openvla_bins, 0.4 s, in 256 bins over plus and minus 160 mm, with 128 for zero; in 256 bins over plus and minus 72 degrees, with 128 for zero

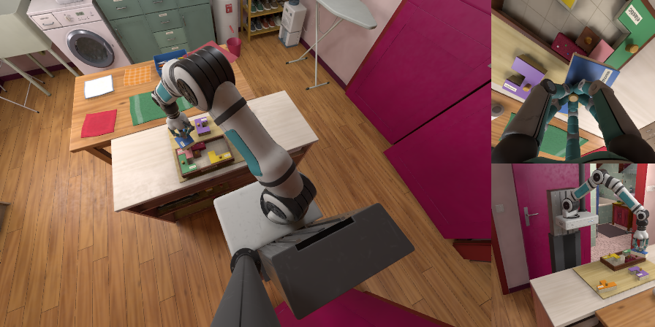R -329 -161 884, 0 43 90, -100 5 -3, 10, tips 0 -13 145, 12 -4 146, 8 11 145, -8 10 145, -12 -4 145. Base. Camera 869, 0 -43 -90

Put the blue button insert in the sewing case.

155 170 109 128 98 64 0 128 128 128 128 128 128 129 129 128 128 128 128 127 128 128 128 128 128
